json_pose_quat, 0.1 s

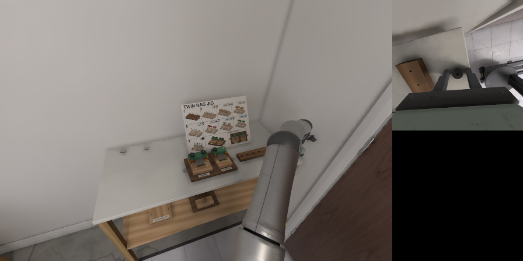R 452 -562 14, 0 0 -100, -99 15 0, 42. Base. Camera 16 123 678, 77 -25 -59, -31 -95 0
{"arm": {"position": [0.452, -0.562, 0.014], "rotation": [0.001, 0.651, -0.759, -0.001], "gripper": 0.042}, "base": [0.000, 0.000, 0.000]}

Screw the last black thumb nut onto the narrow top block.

{"arm": {"gripper": 0.014}}
